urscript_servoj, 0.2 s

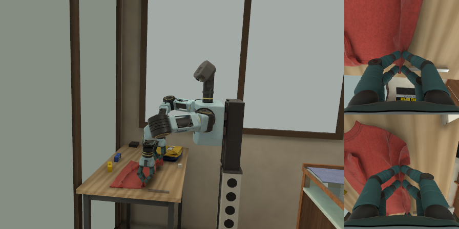R joints 96 34 -114 124 81 -71 -76, 344 -85 892, 2 -1 -100, -97 23 -2, 0, tips 19 -9 132, 19 6 132, -19 7 132, -19 -9 132. L joints 95 49 -123 122 -106 63 -104, 375 174 850, 4 0 -100, -100 1 -4, 0, tips 18 7 131, 19 -8 132, -19 -12 131, -19 4 132. Torso joints 719. Base. Camera 110 1561 1450, 9 -98 -16, -99 -10 4
servoj([1.6712, 0.5947, -1.9907, 2.1690, 1.4073, -1.2363, -1.3184]) # right
rq_move(255) # right
set_thumb([0.019, -0.009, 0.132]) # right
set_index([0.019, 0.006, 0.132]) # right
set_middle([-0.019, 0.007, 0.132]) # right
set_ring([-0.019, -0.009, 0.132]) # right
servoj([1.6658, 0.8570, -2.1459, 2.1374, -1.8518, 1.1069, -1.8089]) # left
rq_move(255) # left
set_thumb([0.018, 0.007, 0.131]) # left
set_index([0.019, -0.008, 0.132]) # left
set_middle([-0.019, -0.012, 0.131]) # left
set_ring([-0.019, 0.004, 0.132]) # left
set_torso([0.719])
set_base([0.000, 0.000, 0.0000])

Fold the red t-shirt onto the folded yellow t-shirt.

servoj([1.6873, 0.5918, -1.9576, 2.0617, 1.4987, -1.2461, -1.6183]) # right
set_thumb([0.019, 0.019, 0.115]) # right
set_index([0.019, -0.033, 0.102]) # right
set_middle([-0.019, -0.033, 0.102]) # right
set_ring([-0.019, 0.028, 0.103]) # right
servoj([1.6702, 0.8436, -2.1234, 2.0793, -1.7748, 1.1140, -1.8793]) # left
set_thumb([0.018, -0.020, 0.114]) # left
set_index([0.019, 0.030, 0.103]) # left
set_middle([-0.019, 0.027, 0.104]) # left
set_ring([-0.019, -0.035, 0.101]) # left
